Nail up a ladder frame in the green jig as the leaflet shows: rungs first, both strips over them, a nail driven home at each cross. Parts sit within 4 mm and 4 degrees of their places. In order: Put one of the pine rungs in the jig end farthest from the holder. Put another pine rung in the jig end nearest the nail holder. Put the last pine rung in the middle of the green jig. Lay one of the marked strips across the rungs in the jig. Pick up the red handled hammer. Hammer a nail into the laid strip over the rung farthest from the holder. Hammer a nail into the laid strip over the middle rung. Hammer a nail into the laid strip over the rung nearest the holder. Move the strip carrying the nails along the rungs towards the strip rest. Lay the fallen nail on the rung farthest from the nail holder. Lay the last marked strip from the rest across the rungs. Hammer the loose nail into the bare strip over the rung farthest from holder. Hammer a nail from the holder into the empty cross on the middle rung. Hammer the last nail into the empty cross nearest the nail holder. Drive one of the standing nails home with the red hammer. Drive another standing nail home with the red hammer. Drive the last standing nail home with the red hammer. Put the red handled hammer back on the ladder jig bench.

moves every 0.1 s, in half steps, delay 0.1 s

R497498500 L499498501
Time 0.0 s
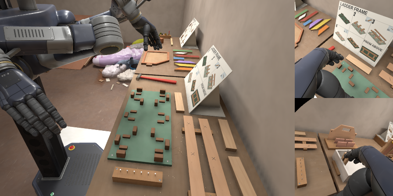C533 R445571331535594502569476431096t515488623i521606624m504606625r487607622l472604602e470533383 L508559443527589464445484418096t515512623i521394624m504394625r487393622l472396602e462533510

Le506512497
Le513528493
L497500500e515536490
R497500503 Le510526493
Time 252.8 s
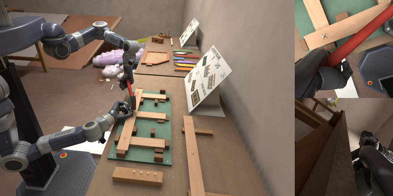C533 R487633422594506533467493594000t517541607i521551608m507545563r490543556l478541551e377646359 L462623463427566482435425490000t535435602i521458564m505459564r490463560l478466557e429561527

L500480497493500496500
L501466493486500495500m500499497
L507450487479500493500e479498513
L509436481472500492500e473496516
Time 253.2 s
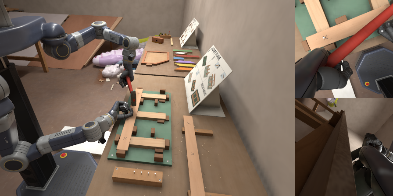C533 R487633422594506533467493594000t517541607i521551608m507545563r490543556l478541551e377646359 L462617461428566478434425495000t535435602i521457564m505459564r490463560l478466557e427560528

L511428480467500491500i500499497
L508438483470500491500l500493491
L504456487477500492500i500499496
L503476491m500499498
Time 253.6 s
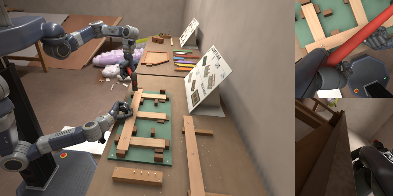C533 R487633422594506533467493594000t517541607i521551608m507545563r490543556l478541551e377645359 L464604457431564466430429509000t535435602i521458564m505459564r490463560l478466558e424560530

L501490496
L500498497496500499500
L500498500l500493490
L500498500
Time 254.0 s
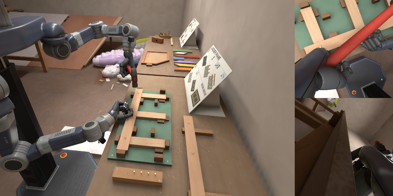C533 R487633422594506533467493594000t517541607i521551608m507545563r490543556l478541551e377645359 L465602457431563464430430511000t535435602i521458564m505460564r490463560l478466558e423560531

Rt501504498i499495497
Rt501502498m500500501r500500501l501500501 Li499499496
Rm500499502r500499502l501500502
R499506499499500499500m500499503
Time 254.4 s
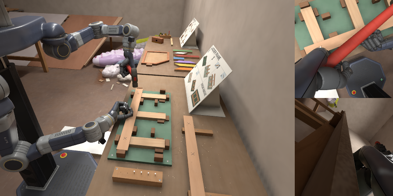C533 R487634422594506533467494594000t516542606i519551608m507545563r490543557l478541552e377645359 L465602457431563464430430511000t535435602i520458564m505460564r490463560l478466558e423561531

R499500501500500500500
R499496499m500500502r500500501l500499501
R499494499 Li500499496m500500498r499494491
R499492499501500499500
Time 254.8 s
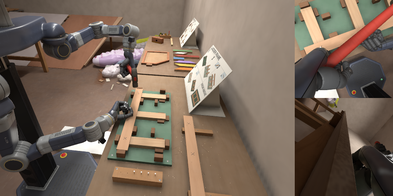C533 R487633422594507533467494594000t517541605i519550608m507544566r490542559l478541553e377645359 L465602457431563464430430511000t535435602i520458564m505460564r490463560l478466558e423561531

R497490500 L499496501
R497490500i501496498m500500499 L505494524497504497500
R497492500r500500499 L514492552500510497500i501499496m500499498e489500506
R497494500l500501499 L519490576500514497500e490496504
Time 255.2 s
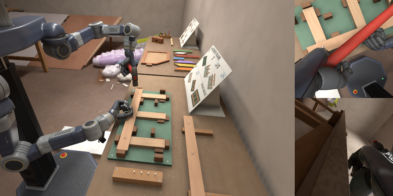C533 R487631422594506533467493594000t517541605i520550608m507544566r490542559l478540554e377645359 L466602461430563466430430512000t535435602i520458564m505460564r490463560l478466558e422561531

Rt501503499 L523488591501518499500e494500503
Rm500501499r500501499 L525486598503518497500l499493490e500498500
Ri500496497 L525486598503518497500e503490497
L525486598501520499500i500499497r499493492e507482493
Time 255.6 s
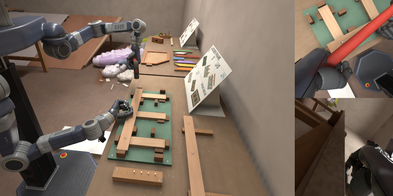C533 R487631422594506533467494594000t517541605i520550608m507545565r490542558l478541553e377645359 L472600482427564477432429518000t535435602i521458564m505460564r490463560l478466557e421559531

Ri501497498 L523486597501520499500e514492491
Rl501500500 L523486594503518497500l500493490
Rm500499501r500499501 L522488587503518497500
Ri500498498 L517490566501514499500
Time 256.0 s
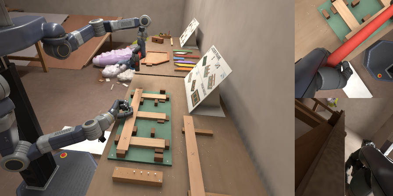C533 R487631422594506533467494594000t517541605i520550608m507545565r490543558l478541553e377645359 L478597504425565489435428525000t535435602i521458564m505460564r490463560l478466557e424557530

Rl500499501 L509492542500510500500
Ri500497497 L503494520i499499497r500493492
Ri501496497
hold
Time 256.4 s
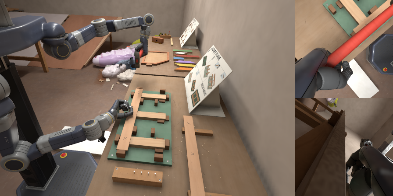C533 R487631422594506533467494594000t516541605i519552608m507544566r490542559l478540553e377645359 L480596513424564495437427528000t535435602i520458564m505460564r490463560l478466557e427556527

Rr500500499l501501499
Rm500501499 Lm500498498
R497498497499500507500r500501499
R497496497498500517500 Li500499496
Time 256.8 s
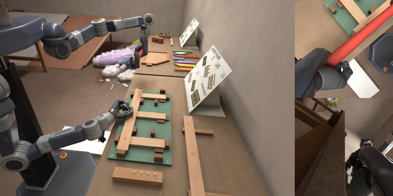C533 R487631422594507533467493594000t517541605i520552608m507544565r490542558l479541553e377645359 L480596513424565495437427527000t535435602i520458564m505460564r490463560l478466557e428556527

R499494499496500521500
R497494500495500526500
R497494500495502528500r500500499 Li501499496
R499492499495502528500
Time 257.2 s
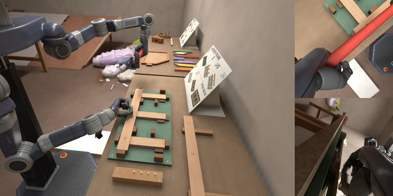C533 R486631422591525532469491595000t517541605i520552608m507545565r490542558l479541553e381645358 L480596513424565496437427527000t535435602i520458564m505459564r490463560l478466557e428556527

R499494499495502531500 Lm500499497
R499494499495502531500 Lr499494491
R499494499494500533500
R500496497495500534500
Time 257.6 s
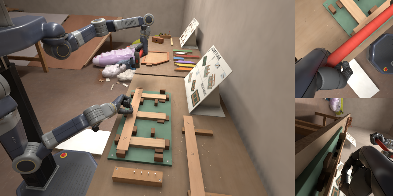C533 R486631422583546530473488595000t517541605i520552608m507545565r490542557l479541552e390644356 L480596513424565495437427527000t535435602i521458564m505460564r490463560l478466557e428556527

R500498497494502536500 Li500499497
R499498499494502536500
R499496501494502536500 Lm500499498
R500496500495502534500 Li499499497r499493492
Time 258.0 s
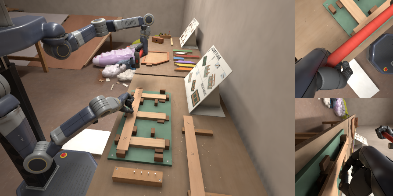C533 R486631422568568526478485596000t517541605i520552608m507545565r490542557l479541552e402641355 L480596513424565495437427527000t535435602i521458564m505460564r490463560l478466557e427556527

R499498499495500534500
R499498499494500536500
R500498500494502536500
R500500500495502534500
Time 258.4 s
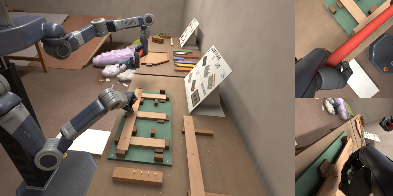C533 R486632422547585522483484597000t517541605i520551608m507545565r490542557l479541552e414636355 L480596513424565495437427527000t535435602i520458564m505460564r490463560l478466557e427556527

R499502499494500533500
R500502497492500534500 Li500499496
R501500499494502536500
R500500500495502534500
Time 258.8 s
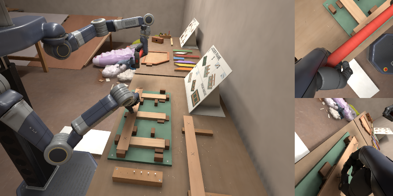C533 R485633422523596518488485598000t517541605i520551608m507545565r490542557l479541552e423629356 L480596513424565495437427527000t535435602i520458564m505460564r490463560l478466557e427556527

R499502499495502531500i501495497m500500499l500500499 Li501499496
R499502499495500526500t502504499
R499506499496500518500
R499514499r499501499
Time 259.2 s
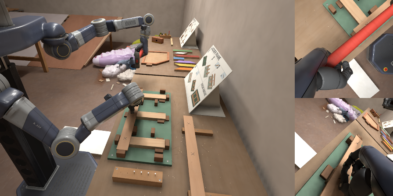C533 R485634422501599514492486599000t517541605i520551608m507545564r490542557l479541552e430624358 L480596513424565495437427527000t535435602i521458564m505460564r490463560l478466557e427556527

R497512497500500503500m500500499
hold
R499500499r500500499 Li500499497
Rt501502499i500496497
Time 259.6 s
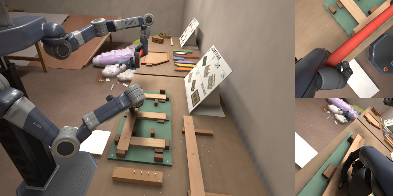C533 R484636422498599514492486599000t517542605i520551609m507545563r490543556l478541551e430623359 L480596513424565495437427527000t535435602i521458564m505460564r490463560l478466557e427556527

Rm500500501r500499501l500500501
R497500500i500497498m500499502r500499502
R497502500m500499503l500499502 Li499499497
Rr500500502
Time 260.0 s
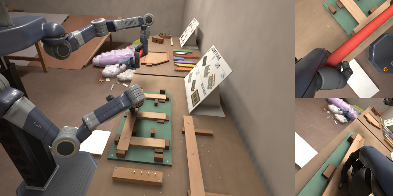C533 R485636422499599514492486599000t517541605i520551608m507544565r490542558l478541552e430623359 L480596513424565495437427527000t535435602i521458564m505460564r490463560l478466557e427556527

R499500499 Lr500493492
hold
R499500499500500497500
Li500499496
Ri500496498
